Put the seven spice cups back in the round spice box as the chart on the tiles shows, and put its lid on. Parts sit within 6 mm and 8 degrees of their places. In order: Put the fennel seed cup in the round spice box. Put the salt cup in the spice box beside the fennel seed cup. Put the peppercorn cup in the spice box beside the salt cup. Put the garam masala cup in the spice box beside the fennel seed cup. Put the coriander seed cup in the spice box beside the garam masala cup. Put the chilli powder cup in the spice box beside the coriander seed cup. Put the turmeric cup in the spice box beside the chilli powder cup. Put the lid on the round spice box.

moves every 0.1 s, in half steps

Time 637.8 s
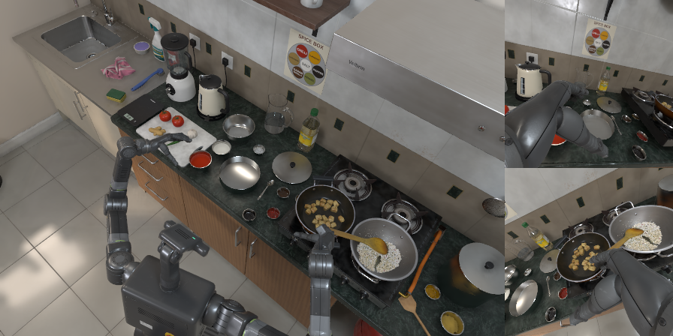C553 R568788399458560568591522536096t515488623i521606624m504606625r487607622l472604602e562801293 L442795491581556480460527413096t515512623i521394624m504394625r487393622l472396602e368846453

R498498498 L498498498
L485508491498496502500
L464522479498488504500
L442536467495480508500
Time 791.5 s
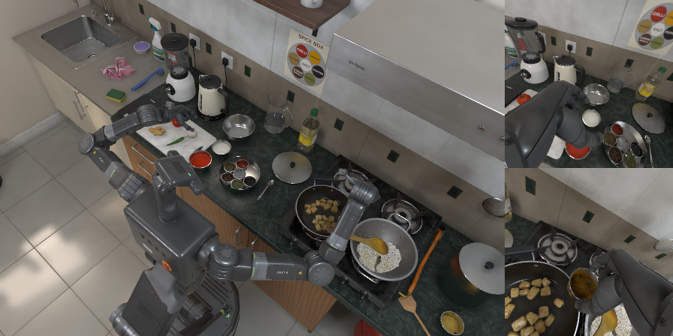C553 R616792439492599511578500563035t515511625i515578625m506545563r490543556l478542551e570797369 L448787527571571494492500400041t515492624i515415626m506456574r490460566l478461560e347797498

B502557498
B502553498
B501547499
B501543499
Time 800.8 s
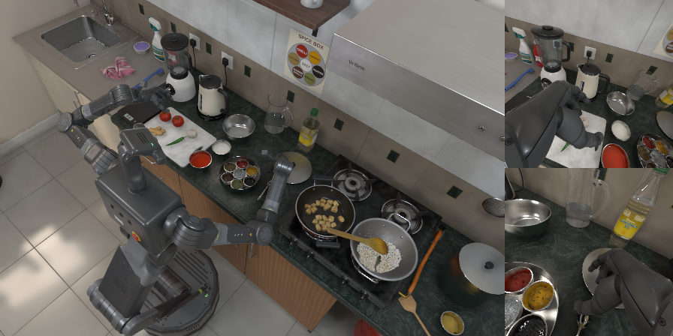C553 R544851518465591521551500586041t515508625i515585626m506543574r490541566l479539560e524831416 L421787553571571493491500400041t515492624i515415626m506456574r490460566l478461560e318797524

R531500492509536511500
R531502492509536509500
R531500494509538509500
R530502496509538509500
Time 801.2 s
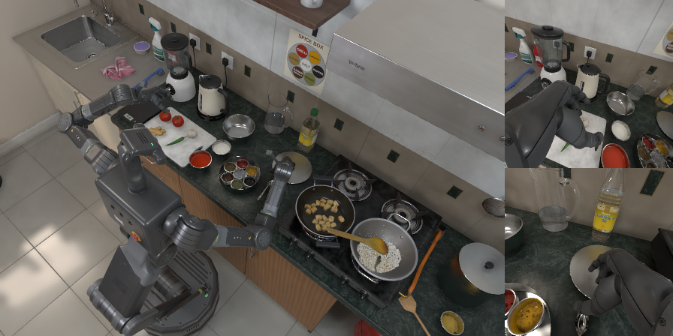C553 R550852518466587535571500570041t515508625i515585626m506543574r490541566l479539560e522835413 L421787553571571493491500400041t515492624i515415626m506456574r490460566l478461560e318797524

R528500496509536509500
R528500496511536507500
R530500496511536507500
R530502496511538507500
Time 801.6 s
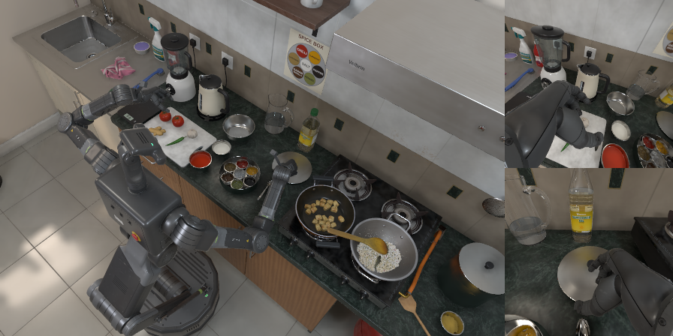C553 R556852518472582549587500550041t515508625i515585626m506543574r490541566l479539560e520838412 L421787553571571493491500400041t515492624i515415626m506456574r490460566l478461560e318797524

R532502497512536505500
R532504497512536505500
R534504499512536503500
R536502501512538503500
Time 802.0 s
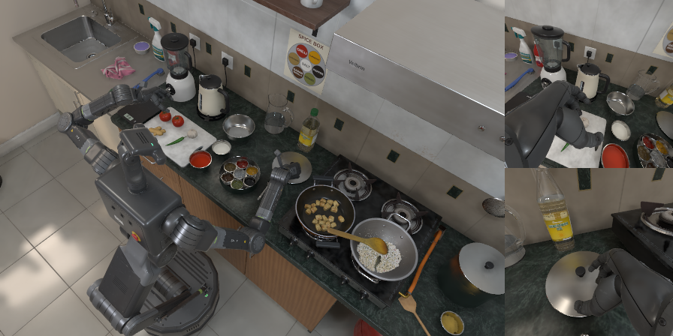C553 R563852518483577562596500527041t515508625i515585626m506543574r490541566l479539560e516842414 L421787553571571493491500400041t515492624i515415626m506456574r490460566l478461560e318797524

R538504503514538501500e480510518
R536506505512534501500e484506521
R531510511510526501500
R521510510506518500500
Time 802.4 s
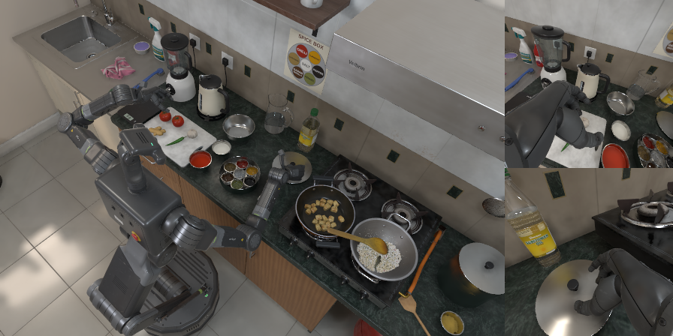C553 R570854520497572570600500504041t515508625i515585626m506543574r490541566l479539560e512843418 L421787553570571493491500400041t515492624i515415626m506456574r490460566l478461560e318797524

hold
hold
R500498498
hold
R500500500t500501500i500498500
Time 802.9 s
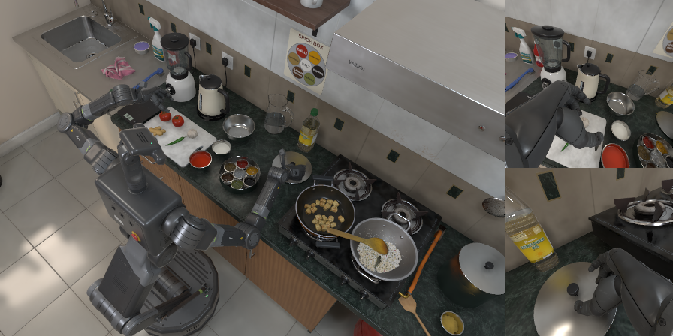C553 R572854521500571571600500500041t515508625i515585626m506543574r490541566l479539560e512843419 L421787553571571493491500400041t515492624i515415626m506456574r490460566l478461560e318797524

R501512510t500503500i500496500
R500526522i500496500
R500536528t500504500i500495500
R500534528i500495500
